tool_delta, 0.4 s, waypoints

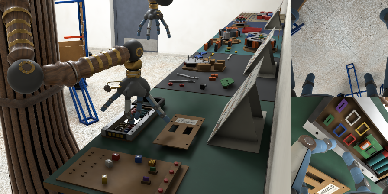R -51 559 1266, 0 100 2, 39 -1 92, 26, tips 0 -23 179, 145 0 158, 0 23 179, -143 0 160. L 52 402 2316, 0 100 0, -35 0 -94, 195, tips 0 110 179, 110 0 179, 0 -110 179, -110 0 179. Base. Camera 619, 0 35 94, 100 1 0

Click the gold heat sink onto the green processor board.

R405374497499503504499t500500499i500500500m500500500r497500497 L500500500500500500500 B500500500
